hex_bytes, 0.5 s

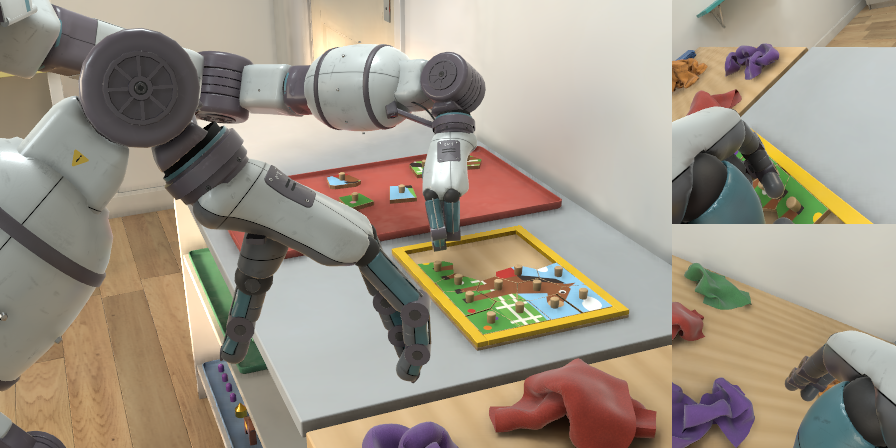R -30 391 636, 0 100 0, 99 0 -12, 119, tips 21 -14 152, 30 130 154, 6 130 155. L 135 606 1271, -1 100 -3, 8 4 100, 10, tips 24 -37 133, 26 -79 135, 9 -54 90. Base. Camera 654, -2 41 91, 100 4 0

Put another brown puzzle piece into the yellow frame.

800800800800800800000800800800800800800800800800790AC37C88077D8359EA9800800800800800800800800800800800800
